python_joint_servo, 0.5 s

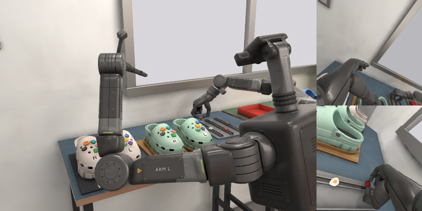R joints 116 45 -98 70 119 -60 -38, 662 -240 45, 2 1 -100, 55 83 2, 8, tips 18 29 107, 18 62 108, 7 44 69, -10 40 61, -22 40 55. L joints 90 47 -14 99 82 -82 76, 566 231 357, 21 -90 -38, -98 -21 -3, 96, tips 15 12 123, 21 -106 124, 4 -106 125, -13 -107 122, -28 -104 102. Torso joints 123. Base. Camera -279 761 509, 76 -58 -27, -61 -79 -3
right.servo_j([2.023, 0.792, -1.716, 1.217, 2.084, -1.044, -0.671])
right.gripper.move(0.008)
right.move_thumb(0.018, 0.029, 0.107)
right.move_index(0.018, 0.062, 0.108)
right.move_middle(0.007, 0.044, 0.069)
right.move_ring(-0.010, 0.040, 0.061)
right.move_little(-0.022, 0.040, 0.055)
left.servo_j([1.571, 0.823, -0.247, 1.728, 1.432, -1.423, 1.324])
left.gripper.move(0.096)
left.move_thumb(0.015, 0.012, 0.123)
left.move_index(0.021, -0.106, 0.124)
left.move_middle(0.004, -0.106, 0.125)
left.move_ring(-0.013, -0.107, 0.122)
left.move_little(-0.028, -0.104, 0.102)
torso.move(0.123)
base.move(0.000, 0.000, 0.000)

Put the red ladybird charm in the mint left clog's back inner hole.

right.servo_j([2.304, 0.862, -1.919, 1.679, 1.695, -0.833, 0.162])
right.gripper.move(0.006)
right.move_thumb(0.018, 0.031, 0.106)
right.move_index(0.019, 0.058, 0.107)
right.move_middle(0.007, 0.043, 0.068)
right.move_ring(-0.010, 0.041, 0.061)
right.move_little(-0.021, 0.041, 0.055)
left.servo_j([1.576, 0.822, -0.248, 1.726, 1.432, -1.424, 1.324])
